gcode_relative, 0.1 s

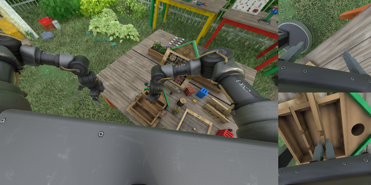R 415 -53 117, 0 0 -100, 83 -55 0, 8. L 390 325 160, 0 -1 -100, 100 7 0, 110. Base. Camera 115 8 777, 48 6 -88, 12 -99 0

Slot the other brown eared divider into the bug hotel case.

T1 G91 G1 X0.4 Y0.1 Z-8.9 A0.0 B0.0 C0.0 S0.0
